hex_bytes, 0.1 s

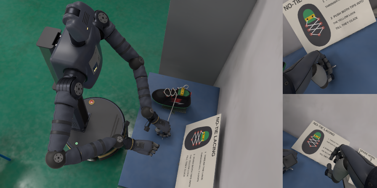R 118 1466 481, 52 86 5, 84 -50 -21, 5, tips 18 33 107, 18 61 108, 6 44 74, -10 40 66, -21 39 60. L 196 1641 613, 6 97 -24, -97 11 21, 0, tips 18 -37 106, 19 -52 108, 7 -44 69, -10 -40 61, -21 -40 55. Base. Camera 1637, 3 87 49, 100 -4 0

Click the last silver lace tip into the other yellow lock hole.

800800800800800800F368008008008008008008008008008008008008008008008008007F1800800800FE9800800800800800800800800800800800800800800800800800800
